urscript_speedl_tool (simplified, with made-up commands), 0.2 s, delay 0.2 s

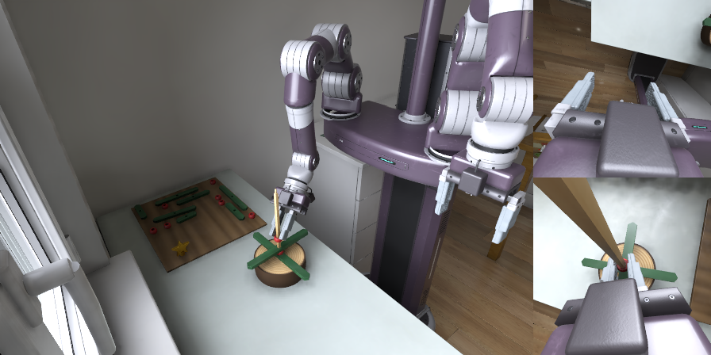R -6 619 714, -39 71 -59, -84 0 55, 21. L 342 408 484, 0 100 0, -58 0 82, 94. Base. Camera 1529, -3 52 85, 100 6 0

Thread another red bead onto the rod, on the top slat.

right: speedl(in_tool([-0.014, 0.001, 0.013, 0.00, 0.00, 0.00]), a=5)
right: rq_move(159)
left: speedl(in_tool([0.002, -0.001, 0.001, 0.00, 0.00, 0.00]), a=5)
left: rq_move(0)
set_base([0.000, 0.000, 0.00])
